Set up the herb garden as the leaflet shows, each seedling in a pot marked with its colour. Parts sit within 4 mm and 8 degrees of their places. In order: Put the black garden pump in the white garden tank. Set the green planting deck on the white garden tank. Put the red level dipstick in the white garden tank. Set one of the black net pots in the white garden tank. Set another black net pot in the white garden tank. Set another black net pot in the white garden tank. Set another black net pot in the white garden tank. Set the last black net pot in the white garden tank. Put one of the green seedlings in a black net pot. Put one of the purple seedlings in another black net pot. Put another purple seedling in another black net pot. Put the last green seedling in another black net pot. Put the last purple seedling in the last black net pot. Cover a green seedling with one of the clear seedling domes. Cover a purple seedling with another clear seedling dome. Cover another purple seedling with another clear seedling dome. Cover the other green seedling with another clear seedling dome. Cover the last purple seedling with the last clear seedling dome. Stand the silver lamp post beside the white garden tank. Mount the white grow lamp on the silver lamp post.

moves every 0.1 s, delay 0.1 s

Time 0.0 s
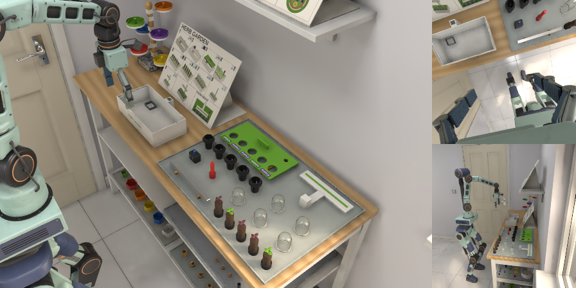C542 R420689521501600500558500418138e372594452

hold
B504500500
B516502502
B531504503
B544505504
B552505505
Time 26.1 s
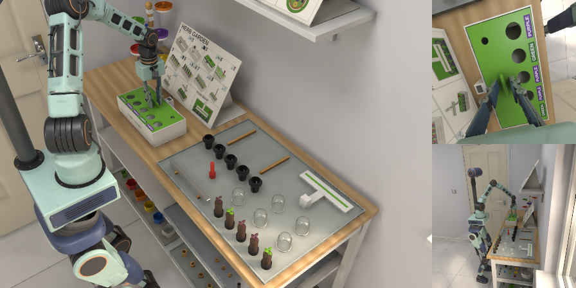C542 R435736584501600500420500440030e394616527

R509472486504500503500
R519476473507500506506
R527483463509500507500
R530492458510500508503
R530498456510500508500
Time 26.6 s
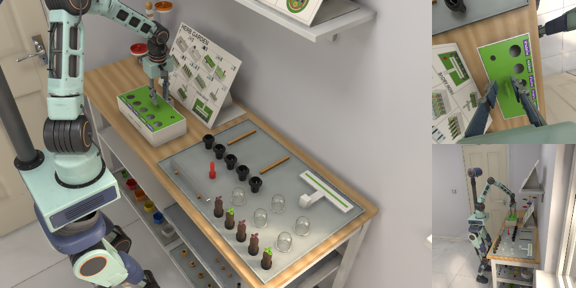C542 R446727569490599513420500440039e405605510

R531501456510500507503
R531502456510500507500
R531503456510500507503e528501488
R531503456509500507500
R531504456509499507500
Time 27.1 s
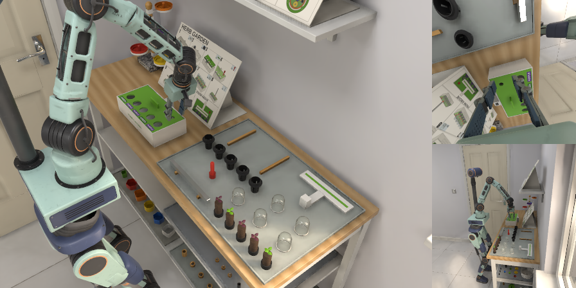C542 R465728542476591533420500441045e421603500

R531506456510499508500
R531506456510500508500
R531507457510500507500
R531508457510500506500
R531509456509500507500
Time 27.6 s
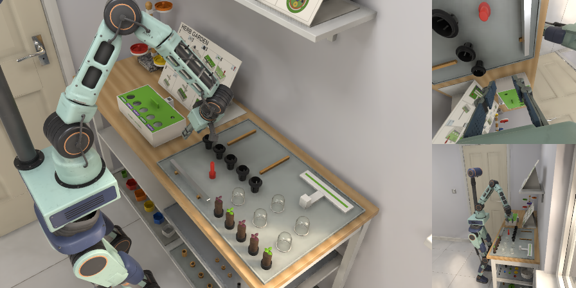C542 R482732518463579550420500440045e445613495

R531509457509500507500
R529510459510500507500e546536479
R526511462509500506500e541538477
R520510470507500505500e530531479
R513507481504500503500
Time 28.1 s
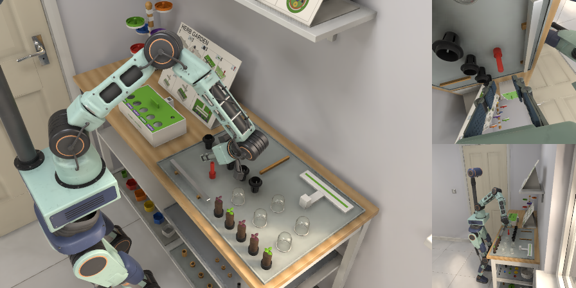C542 R496737500455566560420500440045e468632483

R507504491502500501500
R502502498
hold
hold
R499511500
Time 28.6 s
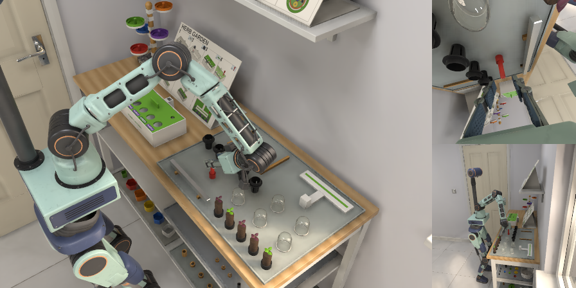C542 R497738497454564562420500440045e471634481

R499523500
R499527500
R500524500
R500517500
R500509500
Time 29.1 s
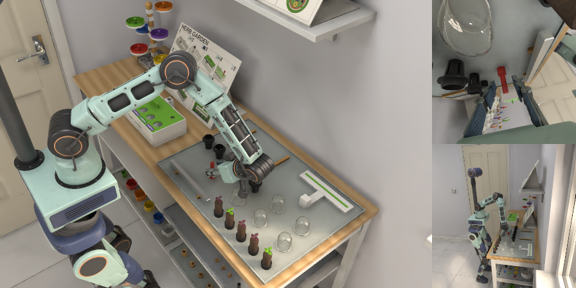C542 R497750498454564562420500440045e475642480

R500503500
hold
R499501500499500500467
hold
R500500500
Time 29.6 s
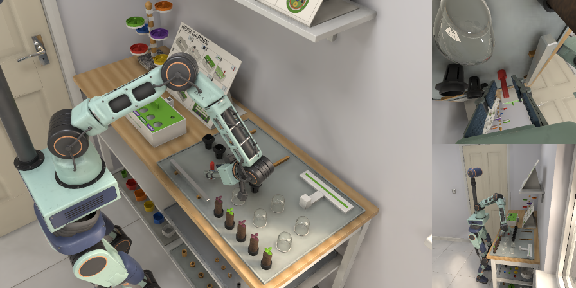C542 R497751498454564561420500440033e475642481

hold
hold
hold
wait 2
R500497501497500497500
R499495501493500494500
